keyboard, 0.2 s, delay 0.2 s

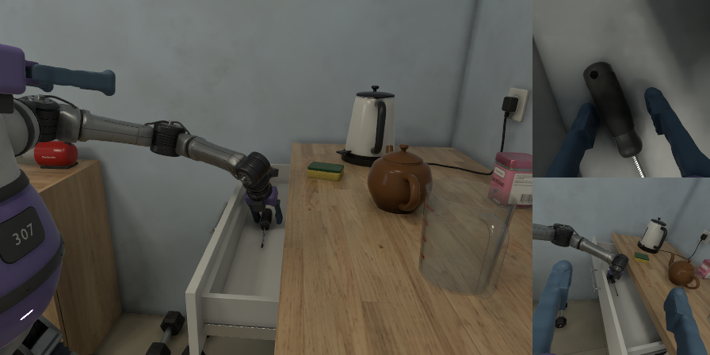R -252 38 489, 41 18 90, 91 -1 -41, 100. L 10 462 978, 19 86 47, 96 -8 -26, 52. Camera 1248, 0 33 95, 100 -1 0

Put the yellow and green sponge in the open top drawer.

L> r21
